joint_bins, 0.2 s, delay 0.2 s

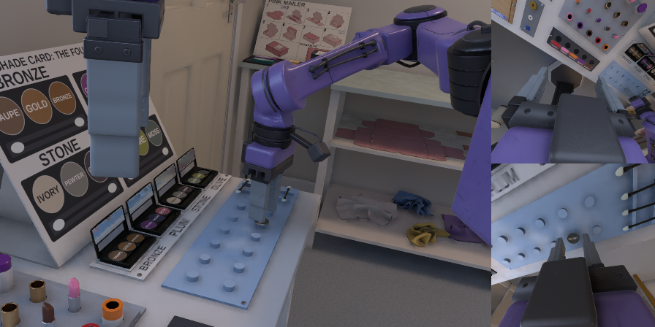R joints 70 105 93 136 -72 -89 93, 317 -386 35, 0 0 -100, -57 -82 0, 36. L joints 146 -5 38 72 11 -93 67, 514 0 294, 0 0 -100, 0 -100 0, 94. Torso joints 624. Base. Camera 480 336 409, -16 -92 -37, -99 13 10

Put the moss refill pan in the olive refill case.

128 127 127 127 126 130 128 98 128 128 128 128 128 128 128 255 128 128 128 128
